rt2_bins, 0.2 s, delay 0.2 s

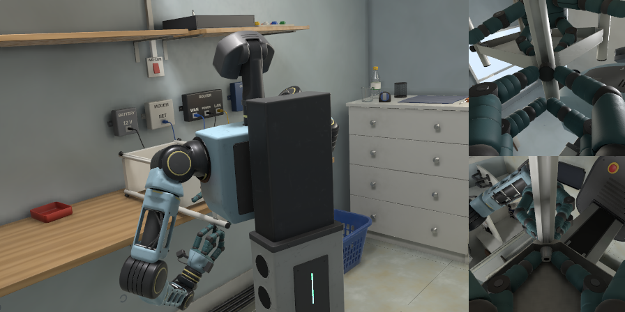R 280 34 837, -52 51 -68, 18 -71 -68, 112, tips 19 -92 115, 19 92 115, -19 12 132, -19 -13 132. L 236 59 798, 14 -70 70, -35 63 70, 12, tips 19 14 131, 19 -15 131, -19 -6 127, -19 6 127. Base. Camera -944 601 1346, 86 -46 -23, -48 -87 -8

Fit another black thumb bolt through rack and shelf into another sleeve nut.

0 128 128 128 128 128 128 0 128 128 128 128 128 128 128 128 128 128 128 128 128 128 128 128 128 128 206 128 132 128 128 124 128 128 124 128 128 132 128 128 128 128
